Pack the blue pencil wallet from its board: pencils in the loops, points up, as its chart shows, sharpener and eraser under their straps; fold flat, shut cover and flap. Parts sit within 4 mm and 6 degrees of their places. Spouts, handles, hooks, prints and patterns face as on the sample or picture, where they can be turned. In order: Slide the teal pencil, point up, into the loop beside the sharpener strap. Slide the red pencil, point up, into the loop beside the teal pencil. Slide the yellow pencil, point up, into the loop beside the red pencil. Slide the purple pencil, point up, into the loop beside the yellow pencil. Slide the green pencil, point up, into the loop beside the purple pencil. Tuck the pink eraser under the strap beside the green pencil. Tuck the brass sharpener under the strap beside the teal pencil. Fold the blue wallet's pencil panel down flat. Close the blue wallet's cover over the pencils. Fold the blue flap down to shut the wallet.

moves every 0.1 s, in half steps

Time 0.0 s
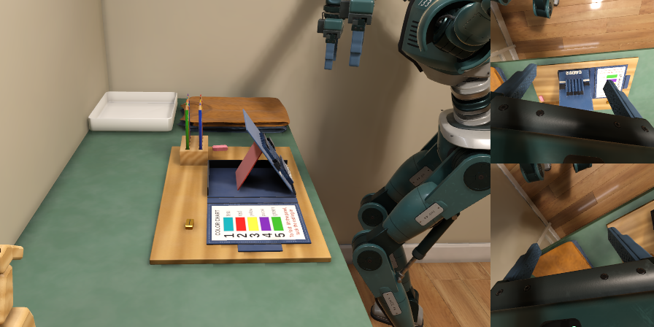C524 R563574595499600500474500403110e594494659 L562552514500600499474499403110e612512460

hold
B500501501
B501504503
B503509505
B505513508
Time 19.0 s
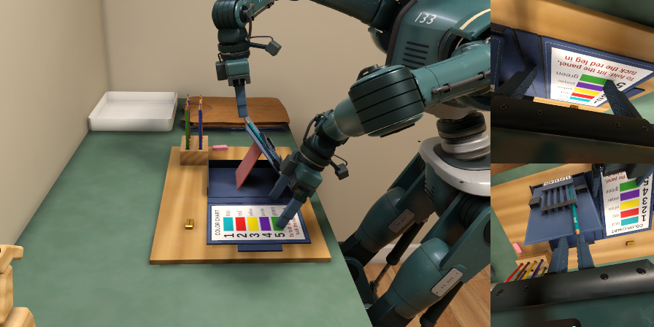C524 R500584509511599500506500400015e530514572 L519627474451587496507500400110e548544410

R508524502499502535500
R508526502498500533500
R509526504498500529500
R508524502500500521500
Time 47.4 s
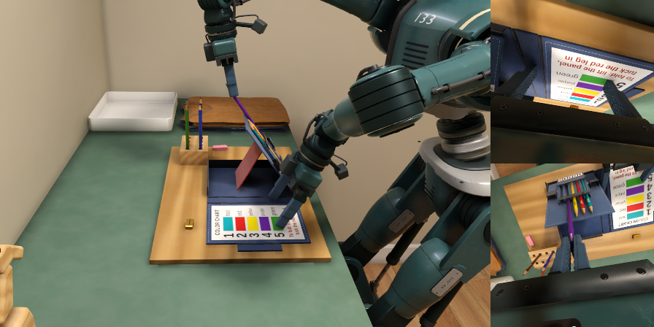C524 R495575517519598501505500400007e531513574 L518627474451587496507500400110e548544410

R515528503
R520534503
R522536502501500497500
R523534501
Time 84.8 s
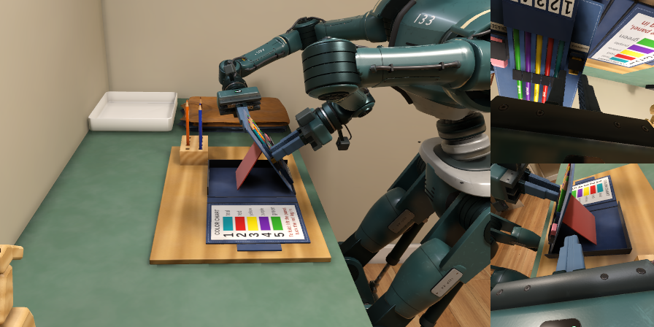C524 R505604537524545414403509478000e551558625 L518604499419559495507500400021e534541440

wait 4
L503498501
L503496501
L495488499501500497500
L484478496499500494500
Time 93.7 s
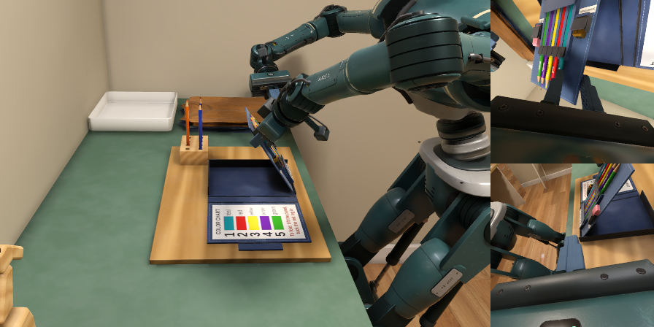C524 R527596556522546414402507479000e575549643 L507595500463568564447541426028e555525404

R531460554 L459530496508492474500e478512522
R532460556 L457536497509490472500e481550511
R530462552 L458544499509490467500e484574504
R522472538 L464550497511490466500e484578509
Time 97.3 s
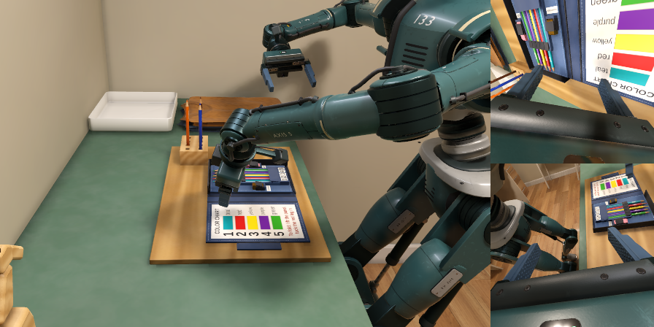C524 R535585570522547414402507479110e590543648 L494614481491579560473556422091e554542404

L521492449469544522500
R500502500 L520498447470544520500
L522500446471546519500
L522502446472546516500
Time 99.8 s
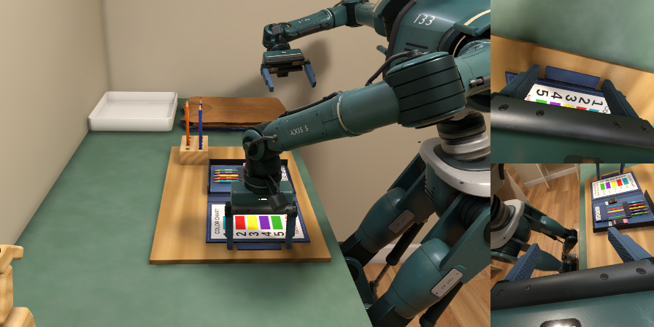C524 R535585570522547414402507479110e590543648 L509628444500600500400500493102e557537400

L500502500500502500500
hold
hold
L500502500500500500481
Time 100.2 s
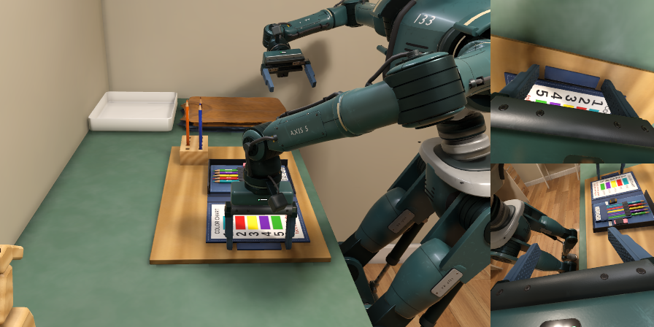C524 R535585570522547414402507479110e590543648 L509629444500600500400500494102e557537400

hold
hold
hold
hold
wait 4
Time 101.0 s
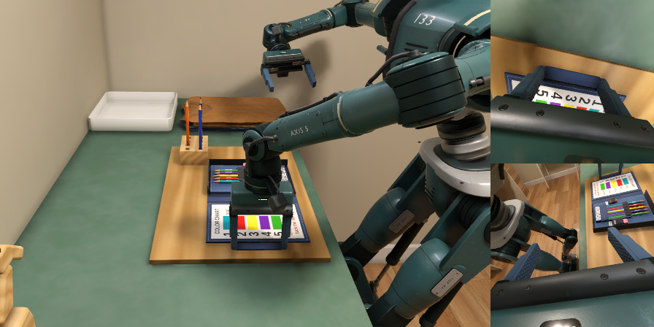C524 R535585570522547414402507479110e590543648 L509629444500600500400500494086e557537400

L500494500
L500484500
L499462503
L499440507
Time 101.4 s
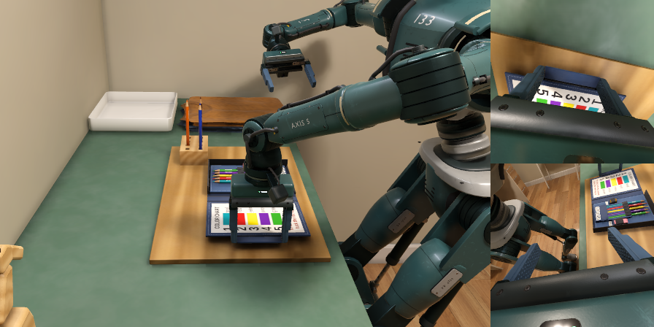C524 R535585570522547414402507479110e590543648 L509625444500600499400500494086e558536399

L498418517e508460498
L498406529e501454506
L497400543e495454515
L496404553
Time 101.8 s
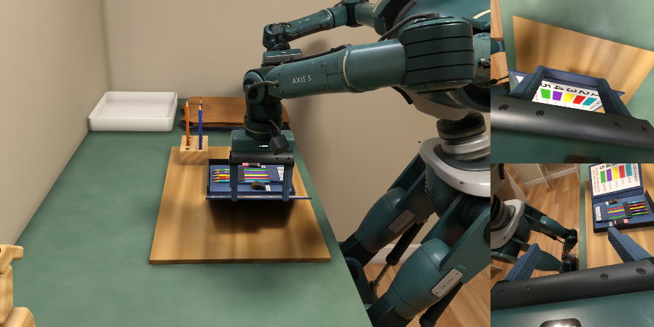C524 R535585570522547414402507479110e590543648 L509603451500600499400500494086e559526400

L495410565
L496418574
L494430582e469460550
L493440589
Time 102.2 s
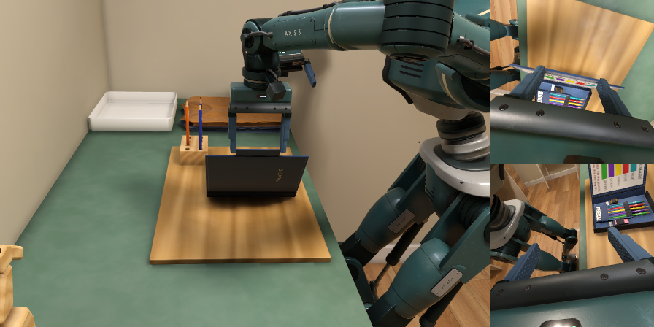C524 R535585570522547414402507479110e590543648 L508586468500600499400500494086e553518409

L493450594
L493464594
L493476585e469482566
L495488572
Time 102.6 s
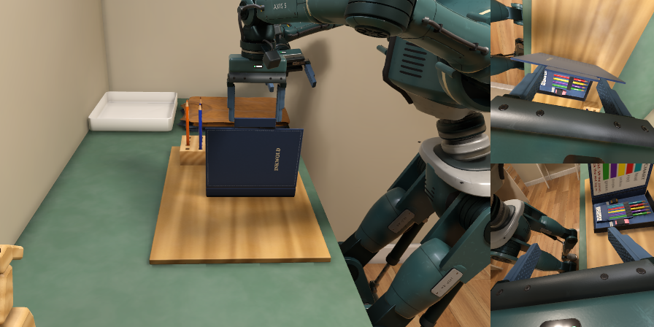C524 R535585570522547414402507479110e590543648 L506578487500600499400500494086e546512423

L497494555
L496498541
L498502533
L497502531
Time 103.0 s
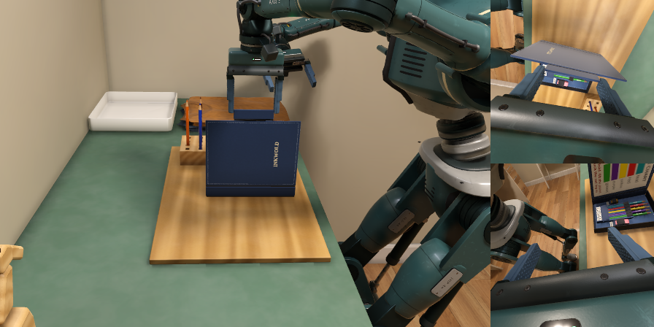C524 R535585570522547414402507479110e590543648 L506577496500600500400500494086e542512431

L497504536
L496508541
L495514556e485502550
L494522570
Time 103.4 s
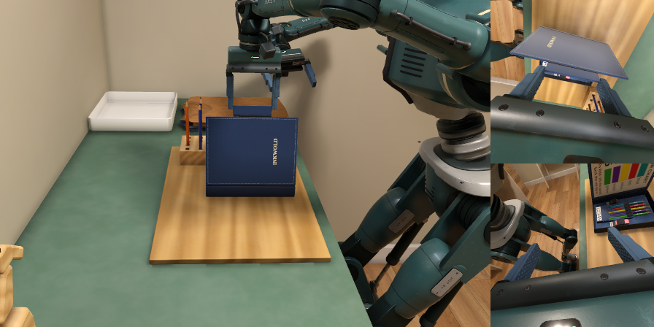C524 R535585570522547414402507479110e590542648 L505579507500600500400500494086e539512440

L494534582
L493546589
L494560586e486536584
L494570579
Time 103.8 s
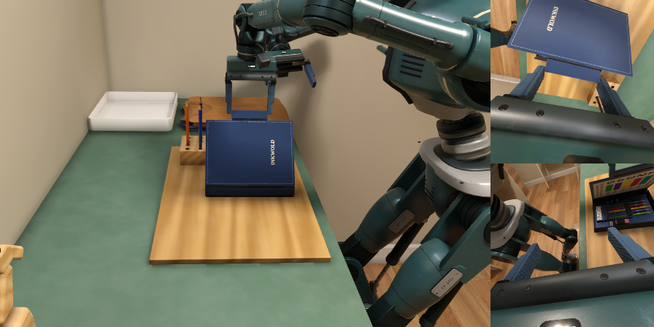C524 R535585570522547414402507479110e590543648 L504589526500600499400500493086e536518458

L496578569
L496582558
L497578543
L498570529e502542536
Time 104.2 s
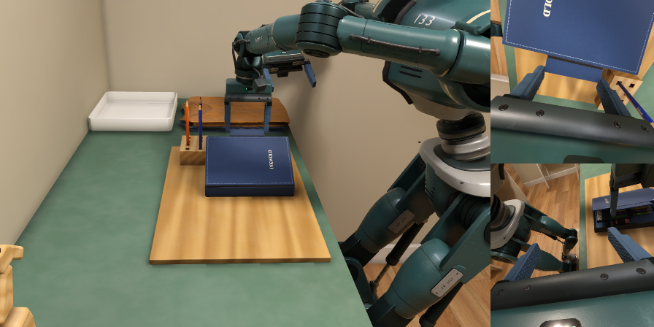C524 R535585570522547414402507479110e590543648 L503606537500600499400500494086e535530472

L499558519
L500548512
L499540507
L500532504
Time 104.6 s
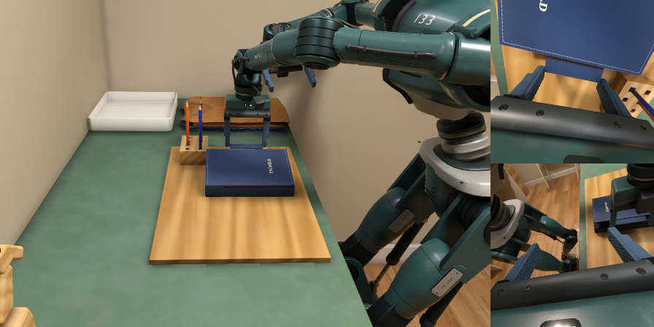C524 R535585570522547414402507479110e590543648 L503616540500600499400500494086e535537476

L499526503
L501520502
L500516500
L500514500
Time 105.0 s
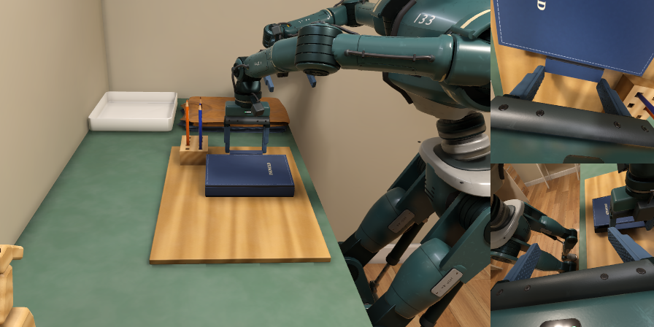C524 R535585570522547414402507479110e590543648 L503621540500600500400500494086e535540478

L499512498
L501510497
hold
hold
hold
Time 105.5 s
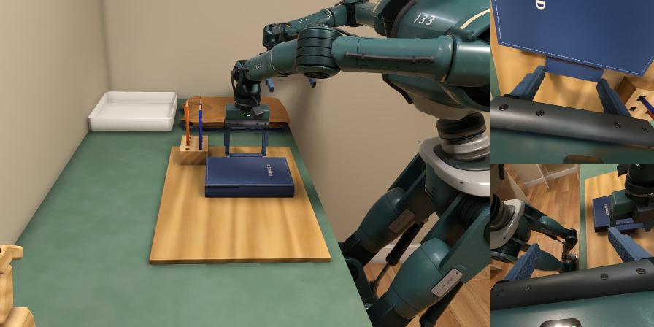C524 R535585570522547414402507479110e590543648 L503622540500600500400500494086e535542478

L500500500500500500517
hold
hold
hold
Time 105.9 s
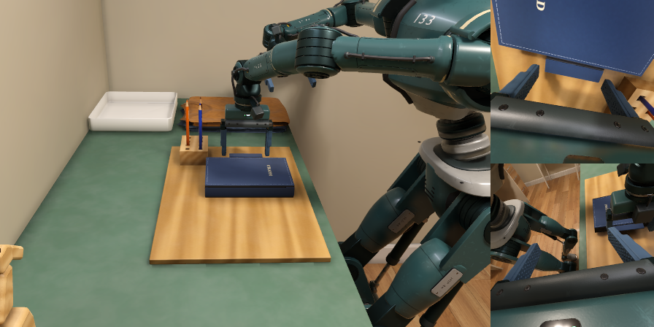C524 R535585570522547414402507479110e590543648 L503622540500600500400500494103e535542478

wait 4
L500496500
L500488500
L510484501
Re498500501 L528490505e500480496
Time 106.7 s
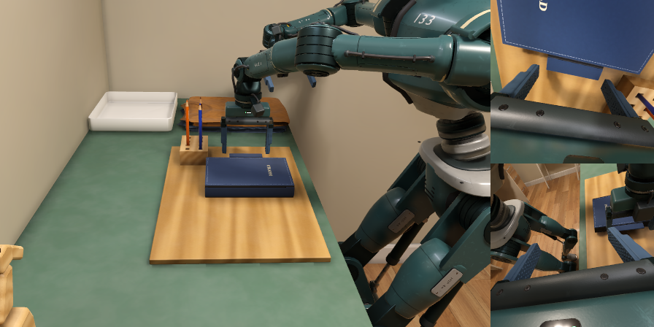C524 R535585570522547414402507479110e590543648 L503620540500600500400500494103e535540477

L540496505
L541502504
L531510503
L514516501
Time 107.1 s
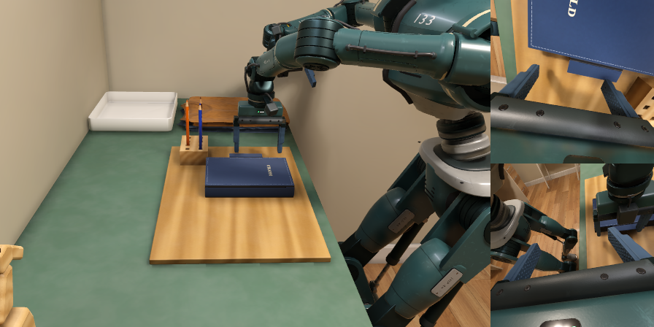C524 R535585570522547414402507479110e590543648 L512620541500600500400500494103e535538476

L504518500
L502516499
L502514496
L501514493
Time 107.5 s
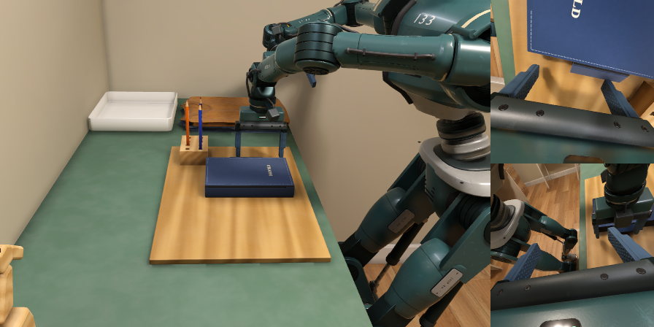C524 R535585570522547414402507479110e590543648 L512623541499600500400499494103e535540476

L501512490
L500508488
L501504486
L500502484
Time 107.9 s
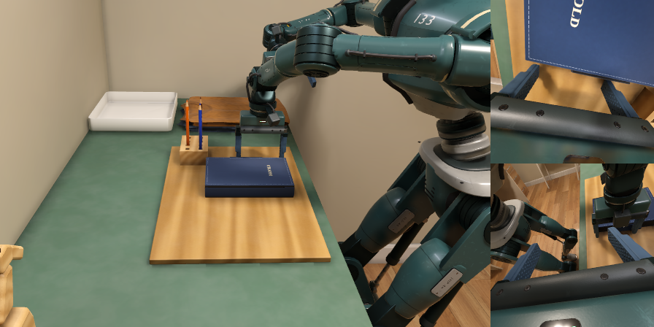C524 R535585570522547414402507479110e590543648 L513626538500600500400500494103e534540474

L499502487
hold
hold
hold
L499494503499498498508
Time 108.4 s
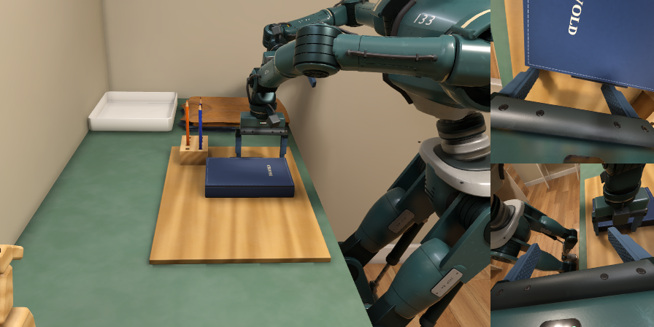C524 R535585570522547414402507479110e590543648 L513626537499600500400499494103e534540472

L499484507e502490508
L499464510e502472508
L500444504
L501424493
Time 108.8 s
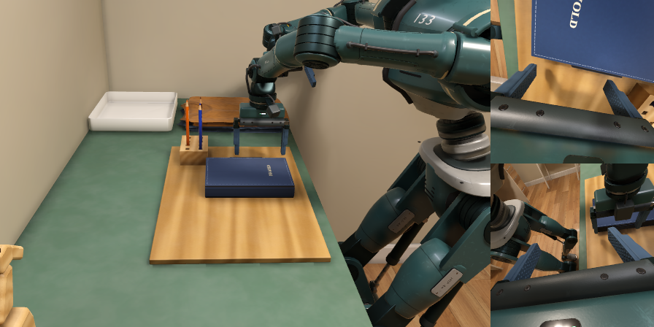C524 R535585570522547414402507479110e590542648 L512618538500600499400500494110e534535473

L501414477
L500410468
L501412465e506442458
L502428471
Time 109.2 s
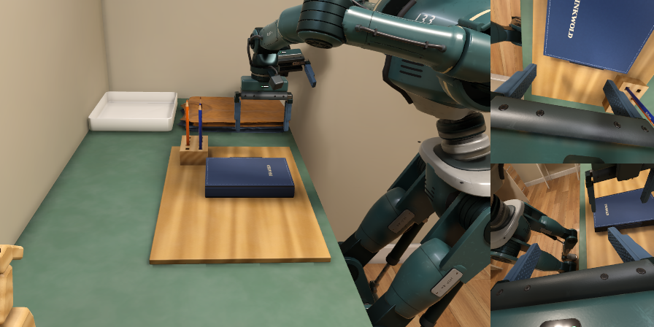C524 R535585570522546414402507479110e590543648 L513599532500600500400500493110e535523464

L503450480
L501474490
L499492498
hold
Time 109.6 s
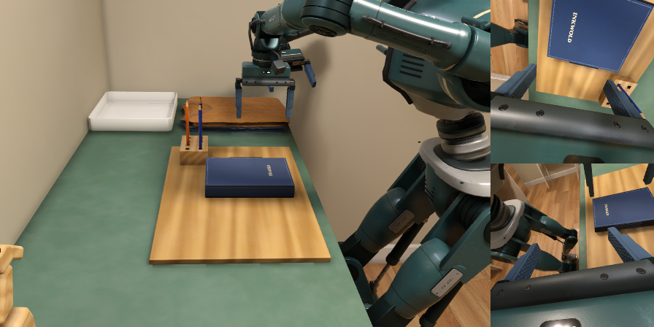C524 R535585570522547414402507479110e590543648 L513592529500600500400500494110e536519461

hold
hold
hold
hold
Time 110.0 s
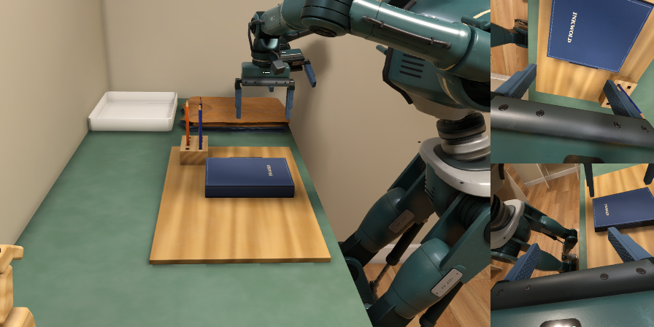C524 R535585570522547414402507479110e590543648 L513592529500600500400500494110e535519461

hold
hold
hold
hold
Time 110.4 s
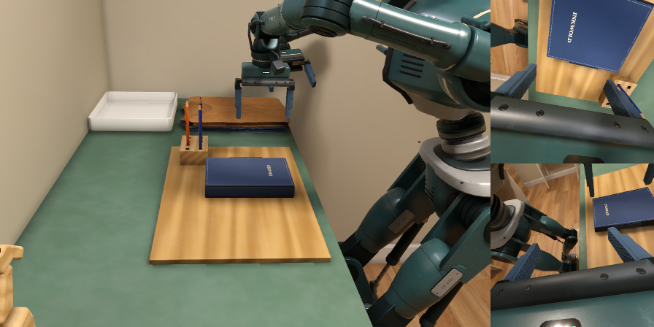C524 R535585570522547414402507479110e590543648 L513592529500600500400500494110e535519461

done
